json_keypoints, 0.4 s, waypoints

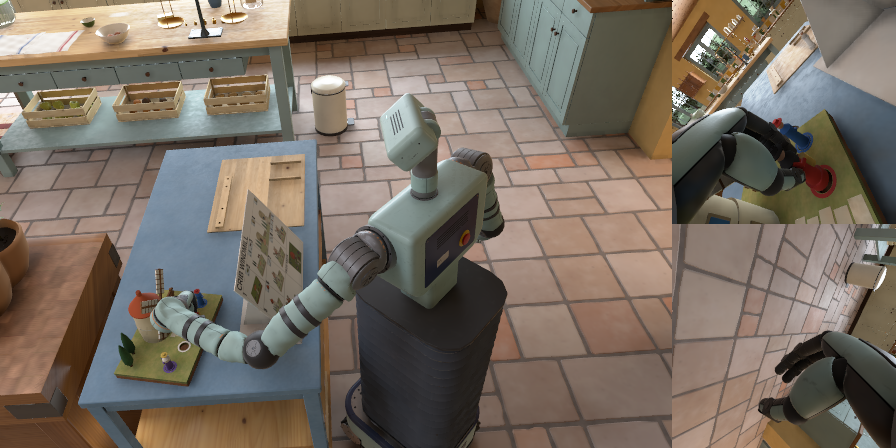R 142 -597 595, -50 -61 -61, 86 -35 -36, 30, tips 13 18 105, 17 61 105, 4 60 106. L 470 490 924, 14 -13 -98, -74 65 -19, 13, tips 12 -25 104, 18 -52 105, 4 -50 105. Base. Camera -537 829 2134, 53 -50 -68, -73 -68 -6
{"right": {"points": [202.7, -523.1, 668.4, 120.8, -588.2, 604.6, 164.0, -605.5, 586.4], "thumb": [12.8, 17.9, 104.6], "index": [17.4, 60.8, 105.1], "middle": [3.7, 60.1, 105.6]}, "left": {"points": [453.3, 505.6, 1041.4, 458.0, 501.1, 920.4, 482.7, 479.5, 926.8], "thumb": [12.3, -24.7, 104.5], "index": [17.7, -51.5, 105.1], "middle": [4.0, -50.1, 105.4]}, "base": [0.0, 0.0, 0.000]}

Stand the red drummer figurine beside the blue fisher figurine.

{"right": {"points": [202.5, -523.1, 668.5, 120.6, -588.2, 604.6, 163.8, -605.5, 586.4], "thumb": [12.8, 18.0, 104.6], "index": [17.3, 60.0, 105.1]}, "left": {"points": [455.7, 504.9, 1029.4, 464.5, 496.5, 909.6, 479.4, 483.6, 913.2], "thumb": [13.0, -32.1, 102.5], "index": [17.4, -47.3, 103.8], "middle": [4.2, -47.5, 104.3]}, "base": [-0.1, 0.1, 0.000]}
